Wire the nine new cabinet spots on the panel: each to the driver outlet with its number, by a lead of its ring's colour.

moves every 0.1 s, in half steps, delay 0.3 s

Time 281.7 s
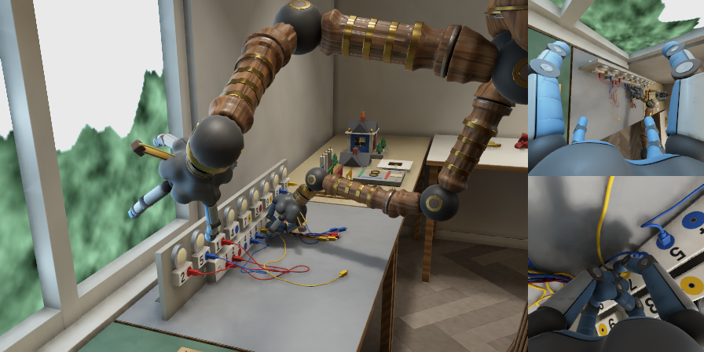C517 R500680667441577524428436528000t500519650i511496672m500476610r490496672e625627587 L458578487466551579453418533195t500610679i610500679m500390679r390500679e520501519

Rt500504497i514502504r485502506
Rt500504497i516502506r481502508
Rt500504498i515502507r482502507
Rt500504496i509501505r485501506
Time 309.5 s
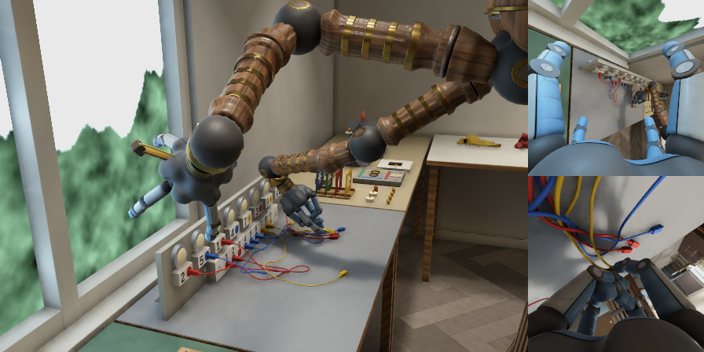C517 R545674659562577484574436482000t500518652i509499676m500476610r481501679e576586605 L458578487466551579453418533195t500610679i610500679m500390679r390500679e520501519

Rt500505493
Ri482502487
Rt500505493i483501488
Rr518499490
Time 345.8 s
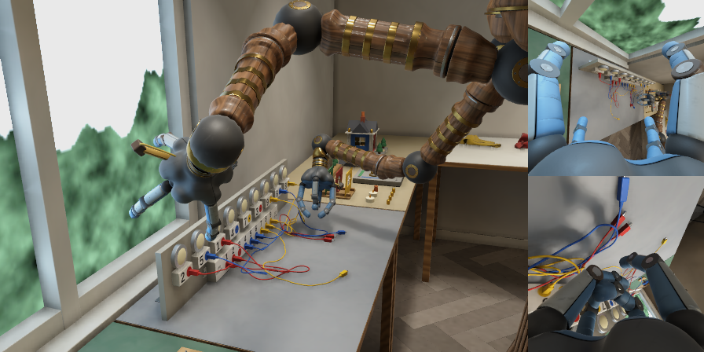C517 R542665670486577437484436425000t500518653i522500678m500476610r477500679e627614641 L458578487466551579453418533195t500610679i610500679m500390679r390500679e520501519

R521514471500446500500t500505493e482460545
R521514469500446500500e477460537
R519512475500454500500e475466525
R515506480500466500500t500504496e477474515
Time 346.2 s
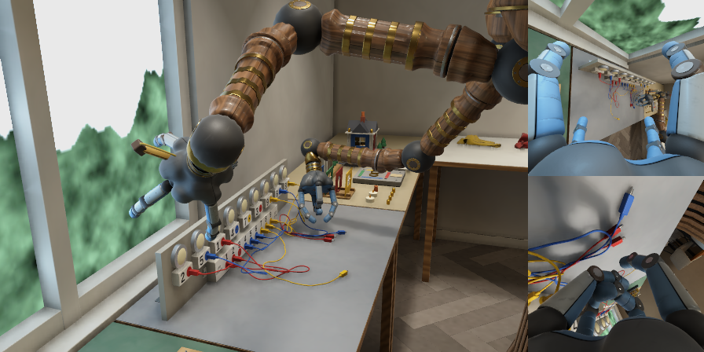C517 R546668665509577436510436424000t500518651i522500678m500476610r477500679e628607652 L458578487466551579453418533195t500610679i610500679m500390679r390500679e520501519

R508504488498482500500e484480511
R504504496t500504497e488486510
R502502498t500504497e492488508
Rt500504498e494488506
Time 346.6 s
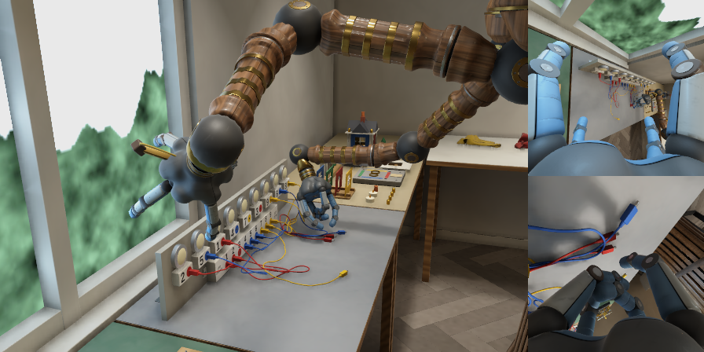C517 R551671660530577443536436432000t500519651i522500678m500476610r477500679e625601657 L458578487466551579453418533195t500610679i610500679m500390679r390500679e520501519

hold
hold
Rt500505493
hold
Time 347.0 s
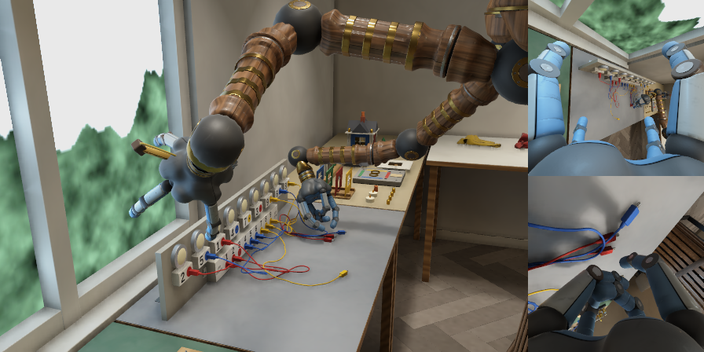C517 R551672659532576443537435434000t500518653i522500678m500476610r477500679e625600659 L458578487466551579453418533195t500610679i610500679m500390679r390500679e520501519

Rt500505493
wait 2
R500498498t500504496
hold
Rt500504497
Rt500504497
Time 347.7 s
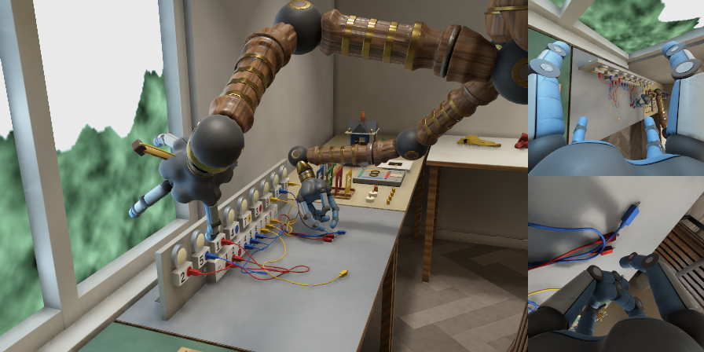C517 R551672659531576443537435433000t500519651i522500678m500476610r477500679e625600659 L458578487466551579453418533195t500610679i610500679m500390679r390500679e520501519

Rt500504498
R502502498
R504514498502498502500e492488508
R504528500t500505493e488484510
R504540502e478488501
R504542500500498500500t500505493
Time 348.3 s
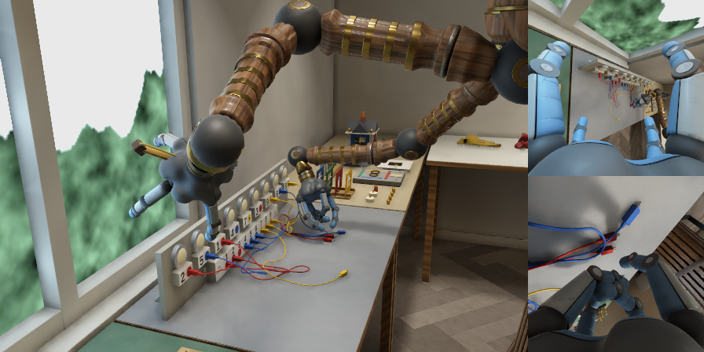C517 R551673659532576443537435433000t500517654i522500678m500476610r477500679e624599659 L458578487466551579453418533195t500610679i610500679m500390679r390500679e520501519

R502530498
R502516498
Rt500504496
Ri502496502
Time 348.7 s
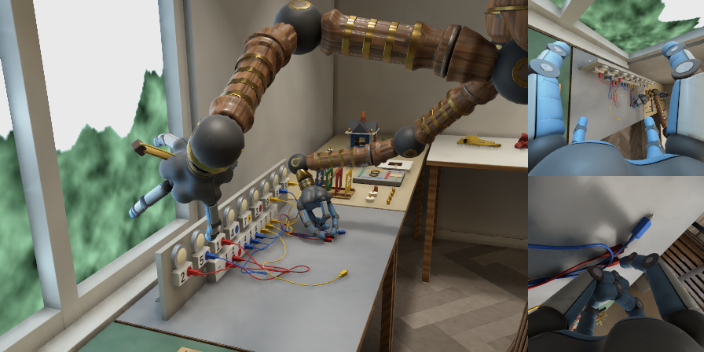C517 R551680660532576444538436434000t500518651i522500678m500476610r477500679e622598660 L458578487466551579453418533195t500610679i610500679m500390679r390500679e520501519

Rt500504497i503494503
Rt500504497i504493503
Rt500504497i505495501r503500500
R502500498t500504498i498498500r513500496
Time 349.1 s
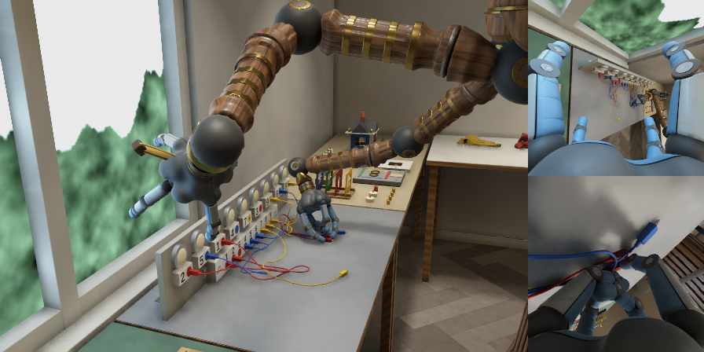C517 R552683660532577445538436434000t500518651i521501678m500476609r477500679e621598659 L458578487466551579453418533195t500610679i610500679m500390679r390500679e520501519

Rt500504496i485500494r513500495
Rt500505493r514500494
Rr514500494
Ri491500496r514500494
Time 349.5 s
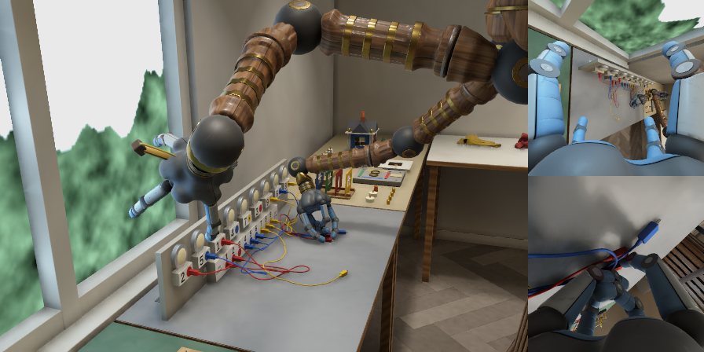C517 R551683660532577445538436434000t500518653i523499680m500476610r479500679e621598659 L458578487466551579453418533195t500610679i610500679m500390679r390500679e520501519

Rt500504495
Ri489499495r511500494
Rt500504496i488498494r510501494
hold
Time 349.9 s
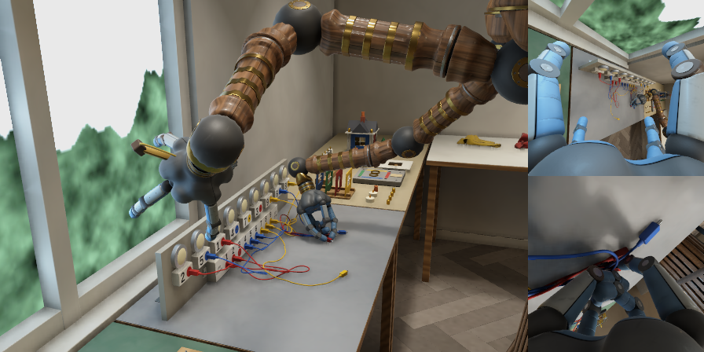C517 R551684660532577445538436434000t500519651i517500678m500476610r488500677e621598659 L458578487466551579453418533195t500610679i610500679m500390679r390500679e520501519

Rt500504497
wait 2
R502490498
R502480498
R502466498
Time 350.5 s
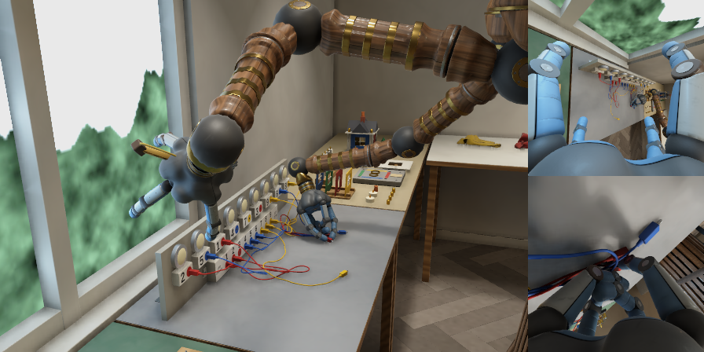C517 R551684660532577445538436434000t500518652i518500679m500476609r490499677e621598659 L458578487466551579453418533195t500610679i610500679m500390679r390500679e520501519

R502458500e508488514
R502464498e503484518
R504474500e500486514
R502486498e494488506
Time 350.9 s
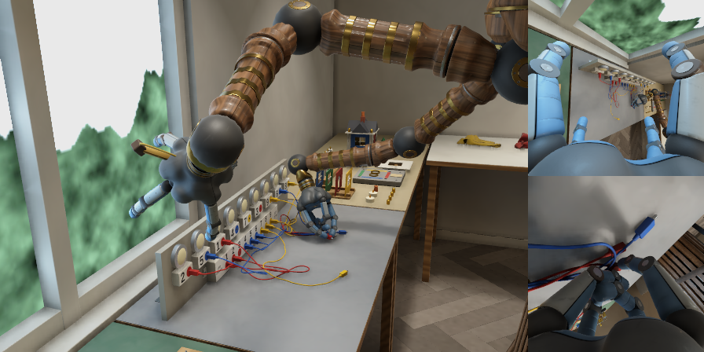C517 R551680660532577445539436433000t500518652i518500679m500476610r490499676e623598660 L458578487466551579453418533195t500610679i610500679m500390679r390500679e520501519

hold
hold
hold
Rt500504497i488500497r513501492
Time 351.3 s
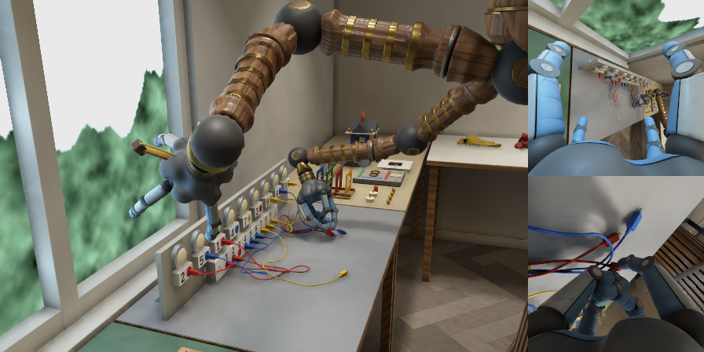C517 R552674660532577445539436433000t500518652i518500679m500476610r490499676e625596663 L458578487466551579453418533195t500610679i610500679m500390679r390500679e520501519

Ri481500489r518501488
Rt500504498
Rt500504496i479499486r515501490
Rt500505493r514501491
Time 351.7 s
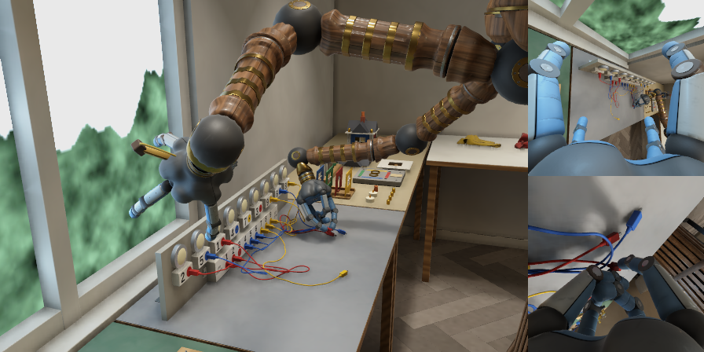C517 R551674660532577445539436434000t500518652i518500680m500476609r490499676e625596663 L458578487466551579453418533195t500610679i610500679m500390679r390500679e520501519

hold
Rt500505493r513501491
hold
hold
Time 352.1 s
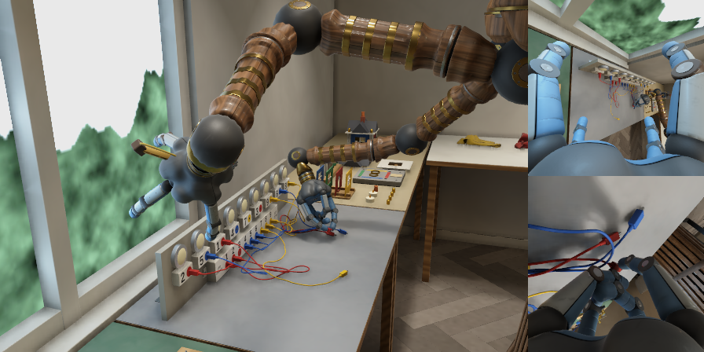C517 R551674660532577445539436434000t500518653i518501680m500476610r492499675e625596663 L458578487466551579453418533195t500610679i610500679m500390679r390500679e520501519

R498478496500506500500e500490510
R492462492500514500500e511484520
R478470485500530502500e519488521
R467488475500548500500e526508507
R463496471498556500500e532528489
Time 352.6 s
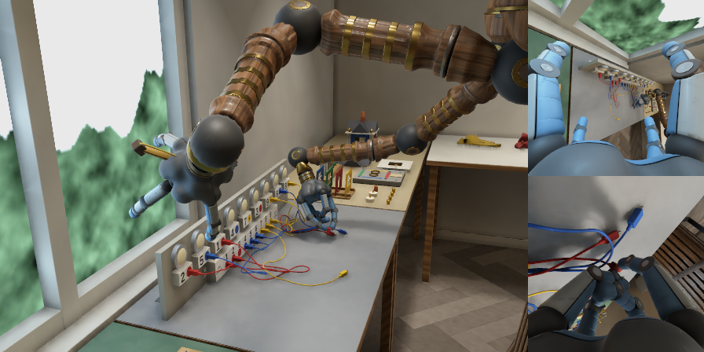C517 R551672659531577444537436433000t500519650i518501680m500476610r492499675e626596664 L458578487466551579453418533195t500610679i610500679m500390679r390500679e520501519

R461496469498556502500e537538477
R461496467500556502500e539542471
R461498467500556500500
R461498465498558500500
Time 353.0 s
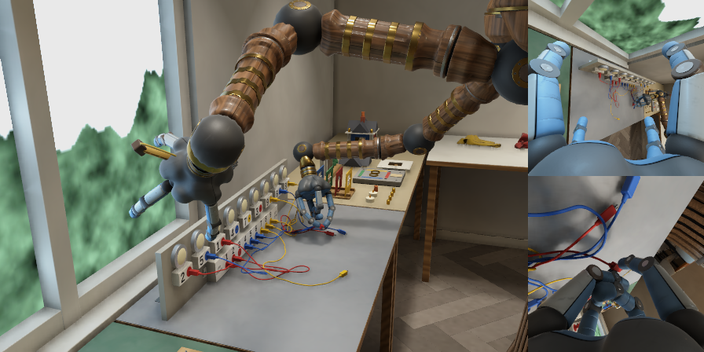C517 R544669654512577437515436424000t500518651i518501680m500475609r492499675e634598666 L458578487466551579453418533195t500610679i610500679m500390679r390500679e520501519

R461496465498558502500e536558439
R461496465500556502500
R461498465500556502500
R459498465500556502500
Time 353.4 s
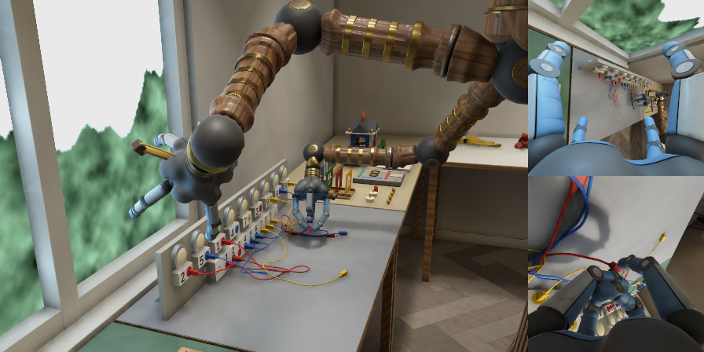C517 R535668648489577437486436424000t500518650i518501680m500476610r492499675e644609658 L458578487466551579453418533195t500610679i610500679m500390679r390500679e520501519

R459498463500556500500
R459498463500556500500
R459498463502556502500
R459498461502556502500
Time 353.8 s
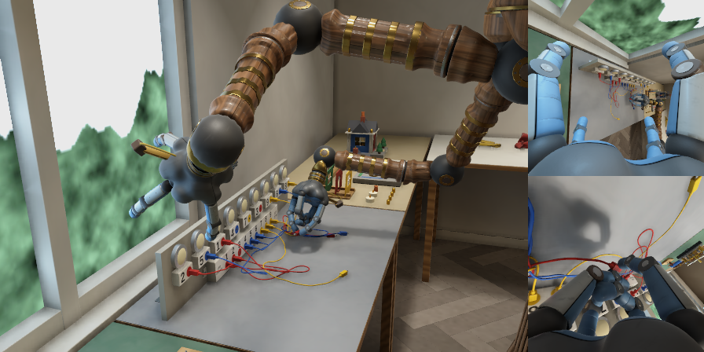C517 R523668640460577450452436440000t500519650i518501680m500476610r492499675e651621642 L458578487466551579453418533195t500610679i610500679m500390679r390500679e520501519

R457498461500556500500
R457498461502556500500
R457498461502556502500
R455498458502554502500
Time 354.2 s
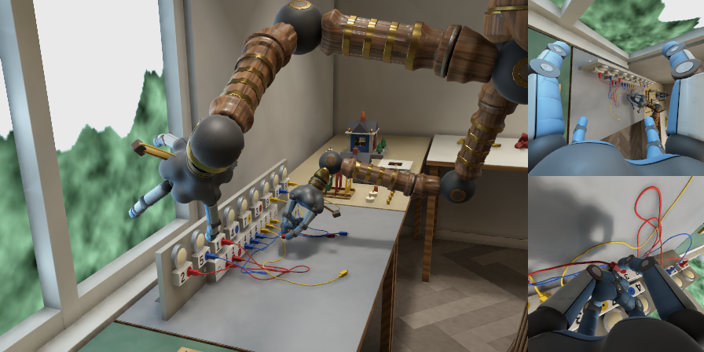C517 R514668633444577468433436462000t500518651i518500680m500475609r492499675e653629624 L458578487466551579453418533195t500610679i610500679m500390679r390500679e520501519

R457500461502554500500
R459500465502552500500
R459500465502548500500
R457514475502538500500e435478528
